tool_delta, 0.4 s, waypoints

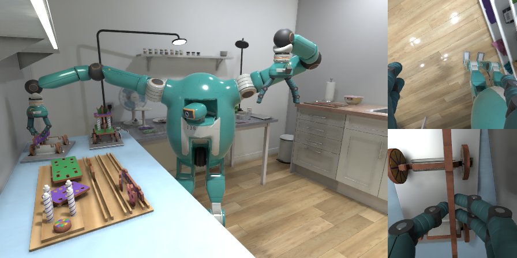R -776 310 1108, -3 100 -1, -96 -3 -27, 3, tips 0 -11 145, 12 9 147, -12 9 147. L 341 115 923, 0 100 0, -100 0 3, 126, tips 0 75 145, 12 -74 147, -12 -74 147. Base. Camera 414, 0 25 97, 100 0 0

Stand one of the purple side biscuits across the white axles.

R499499511500499500497t500508496i500493497m500493497 L500500500 B500500500
